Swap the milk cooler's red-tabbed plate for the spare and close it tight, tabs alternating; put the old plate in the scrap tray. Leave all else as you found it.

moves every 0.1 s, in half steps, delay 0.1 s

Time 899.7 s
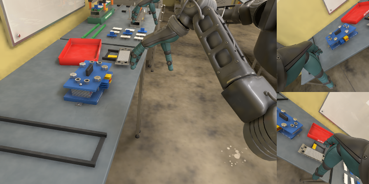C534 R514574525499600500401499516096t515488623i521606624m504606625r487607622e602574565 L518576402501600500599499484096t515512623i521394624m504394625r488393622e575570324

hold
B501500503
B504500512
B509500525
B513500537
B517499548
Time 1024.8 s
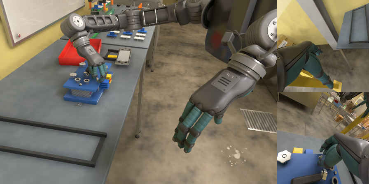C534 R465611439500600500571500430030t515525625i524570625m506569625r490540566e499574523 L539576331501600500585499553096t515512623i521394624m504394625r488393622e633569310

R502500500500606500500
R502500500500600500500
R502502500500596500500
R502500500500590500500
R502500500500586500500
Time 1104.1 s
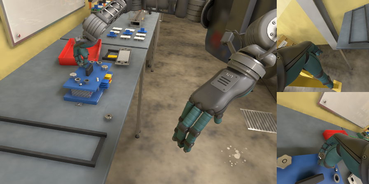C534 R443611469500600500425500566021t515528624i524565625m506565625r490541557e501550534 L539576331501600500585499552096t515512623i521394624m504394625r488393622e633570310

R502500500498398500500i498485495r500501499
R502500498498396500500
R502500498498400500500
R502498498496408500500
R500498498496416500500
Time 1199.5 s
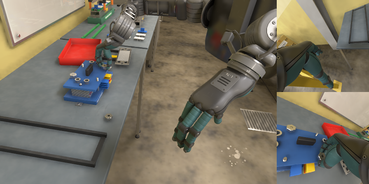C534 R469609464499600500427499569026t515526624i524566626m506567625r490540566e503558538 L539576331501600500585499553096t515512623i521394624m504394625r488393622e633570310

R502500502t501502500i500498500m500499500
Rt501511498i499497499m500498499r500500498
R502502498500480498500t501517496i499495498m500497498r500500497
R502500500500442498500t501515496i498493498m500495498e528478545
R502500504500410498500t501514497i498491498m500493498r500500497
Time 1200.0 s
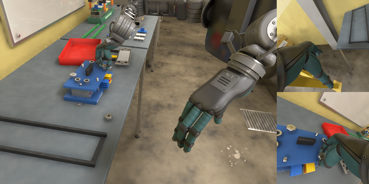C534 R469609464500600500422500562022t515528624i524565626m506566625r490540564e503559538 L539576331501600500585499553096t515512623i521394624m504394625r488393622e633570310

R502500502498400500500t501514496i498490497m500492498r500500497
R502500502498398500500t500516495i499489496m499492497
R502500500498396500500t500519494i499488496m499491497r500500497
R502500500496400498500
R502498500496406498500r500501497
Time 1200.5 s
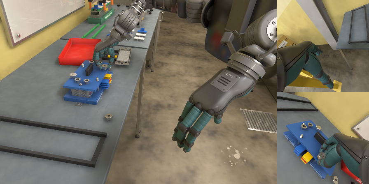C534 R469609465500600501403500476021t516529624i525565625m505565625r490540559e519552556 L539576331501600500585499552096t515512623i521394624m504394625r488393622e633570310

R500498500496412500500
R500498500496420500500
R500498500496426500500r500501499
R500498500498426500500
R500498498498426500500
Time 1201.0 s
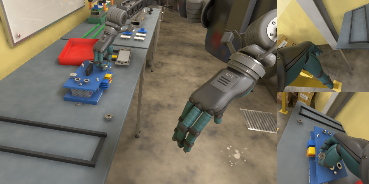C534 R469609465500600500446500416021t515529624i525564625m505565625r490542557e528548563 L539576331501600500585499553096t515512623i521394624m504394625r488393622e633570310

R500498498498424500500t500518494r500501499
R498496500500418500500
R500496498500408500500
R500494498498400500500
R500494498498396500500e437516443
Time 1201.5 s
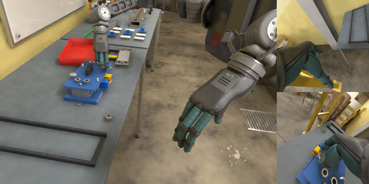C534 R469609465500600500519500402021t515528624i525564625m505565625r490543556e520551557 L539576331501600500585499553096t515512623i521394624m504394625r488393622e633570310

R500494498498396500500
R500492498498396502500
R500496500500420500500
R500498498502460500500
hold
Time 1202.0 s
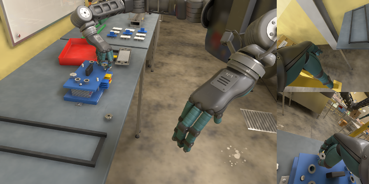C534 R469608465501600499585499447021t514528624i525563625m505565625r490543556e505555541 L539576331501600500585500553096t515512623i521394624m504394625r488393622e633570310

hold
hold
R501474494500508502500
R506452481500518500500
R516456452500540500500
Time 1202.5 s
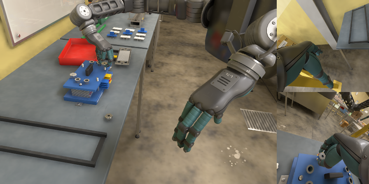C534 R469605464500600500584500446021t514528624i525563625m505565625r490543556e505555540 L539576331501600500585499552096t515512623i521394624m504394625r488393622e633570310

R527476424502562500500
R532490414502574500500t502519494i497490497m501491496e510490515
R530498416500578500500e510492513
R527506422500580500500e510496513
R525516426500580500500e505498507
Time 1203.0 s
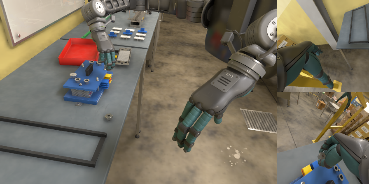C534 R476600444500600501539500408021t514528624i524564625m506565625r490543556e506553543 L539576331501600500585499553096t515512623i521394624m504394625r488393622e633570310

R524530435500576500500
R521542443500572500500
R517558458500572502500
R512574468500572502500
R510582481498566502500
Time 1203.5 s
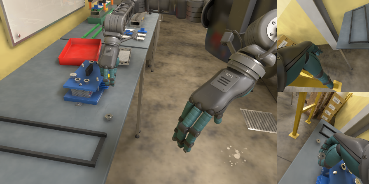C534 R481611429500600501472501404021t514528624i524564625m506565625r490543556e505554541 L539576331501600500585499553096t515512623i521394624m504394625r488393622e633570310

R505580489498554502500e494542485
R500568498500536502500e496538486
R500548500500518500500e497520490
R498526502t501510498i499495499m500495498
R500512502t499500500i500499500m500499500
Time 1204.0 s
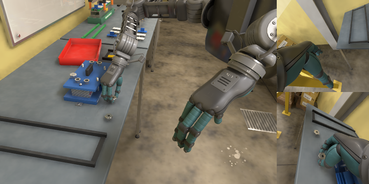C534 R482628427500600500441500419021t514528624i524564625m506565625r490543556e504562537 L539576331501600500585499553096t515512623i521394624m504394625r488393622e633570310

Rt500498500i500502500m500502500
Rt500496500i500504500m500505500
Rt501494500i500509500m500507500r500499502
Ri500508500m500507500r500499505
Rt501497500i500507500m500503500r500499505
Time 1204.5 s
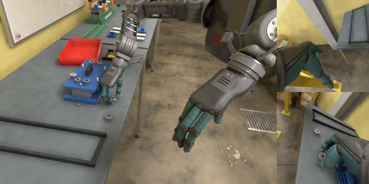C534 R482628427500600500441500419033t514522624i524569625m506571625r490542557e504563537 L539576331501600500585499552096t515512623i521394624m504394625r488393622e633570310

Ri499505500r500499506
Ri499502500r500499505
Ri500499500r500499504
Rr500499503
hold
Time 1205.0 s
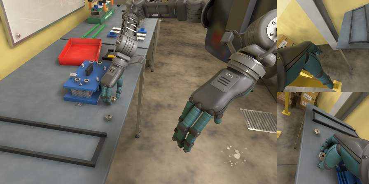C534 R482628427500600500441500419038t515520624i524574625m506573625r490540565e504563537 L539576331501600500585499553096t515512623i521394624m504394625r488393622e633570310

Ri500499500r500500501
R500486500500504500500m500501500
R500458500500510500500
R496428500500528500500
R490408501502552500500
R478408505502570500500
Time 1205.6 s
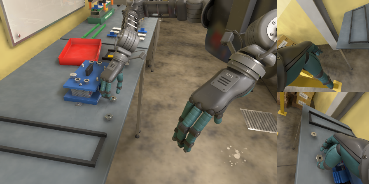C534 R482620428500600499433499426038t515520624i524573625m506574625r490540566e503561537 L539576331501600500585499552096t515512623i521394624m504394625r488393622e633570310

R465418510502578500500
R450438518502580502500e474488455
R438456521502582502500e474486453
R430474524502582500500
R426488525502582500500
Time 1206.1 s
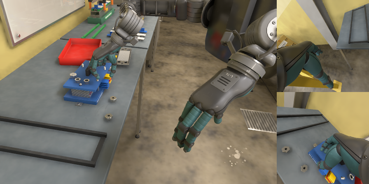C534 R472601431500600499401500486038t515520624i524573625m506574625r490540566e497557527 L539576331501600500585499553096t515512623i521394624m504394625r488393622e633570310

R425496527502582502500
R423500527502582502500
R417502528502580502500e483496442
R411506531502580500500e483472442
R421520530502570500500e488468451
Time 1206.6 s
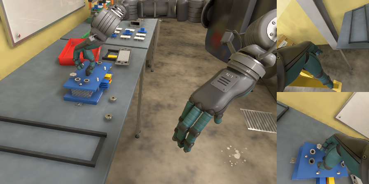C534 R452600438500600500418500557038t515520624i524573625m506574625r490540566e493558513 L539576331501600500585499553096t515512623i521394624m504394625r488393622e633570310

R442542523500554502500e493482461
R469554512500532502500e497500474
R491546505500514502500
R500526502
R500510500
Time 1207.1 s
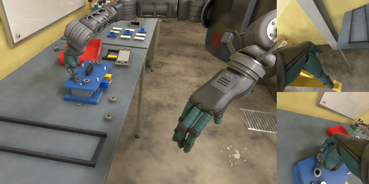C534 R439609443500600500449500586038t515520624i524573625m506574625r490540566e491555504 L539576331501600500585499553096t515512623i521394624m504394625r487393622e633570310

hold
hold
R500500500
hold
R502502498500504500500
Rt500504500i500495500m500496500
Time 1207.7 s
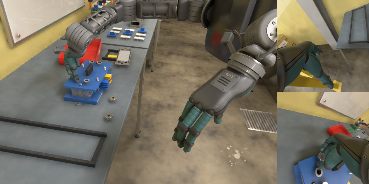C534 R439611443499600500449500586038t515521624i524573625m506574625r490540566e491556504 L539576331501600500585499552096t515512623i521394624m504394625r488393622e633570310

R502502498t500504500
R502502500500502500500t500504500i500495500m500496500
Rt500504500i500495500m500496500
Ri500495500m500496500
Rt500503500i499500500m500496500
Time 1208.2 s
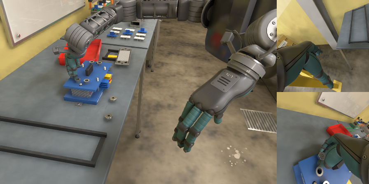C534 R439611443499600500451500587027t515526624i524567626m506568625r490540566e491556503 L539576331501600500585499552096t515512623i521394624m504394625r488393622e633570310

Rt500499500i500501500m500496500
Rm500495500
Rt500505499i500495499m500498499
Rt501514497i499491498m500495498r500500497
R500500498
Rt501515496i499492498m500494497r500500497
Rt502515496m500493497r500500497
